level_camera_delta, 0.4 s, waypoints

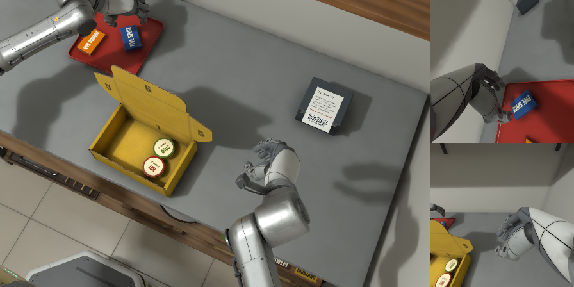R 78 977 349, -45 82 36, 63 1 77, 22, tips 15 32 134, 25 70 136, 6 70 135, -11 70 131. L -258 1158 830, -4 97 24, -97 2 -26, 61, tips 12 -12 134, 25 -90 136, 6 -90 135, -11 -90 131. Base. Camera 1253, -1 93 37, 100 1 0

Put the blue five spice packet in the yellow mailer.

R500500500500500500499t500500499i500501500m500500500r500500500 L498572496500499500500t500500500i500500500m500500500r500500501 B500500500
